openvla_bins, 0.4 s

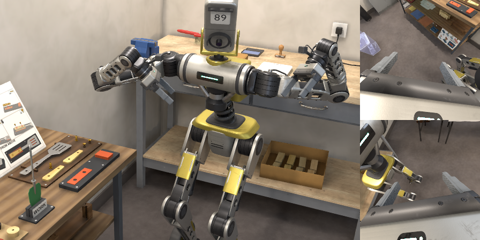R -37 -92 1853, 71 66 24, -2 36 -93, 110. L 400 -93 1740, -60 79 -13, -32 -9 94, 110. Base. Camera 960, 3 -91 -41

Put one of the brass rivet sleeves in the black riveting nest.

128 128 128 128 128 128 255 127 128 128 128 128 128 255 133 129 150
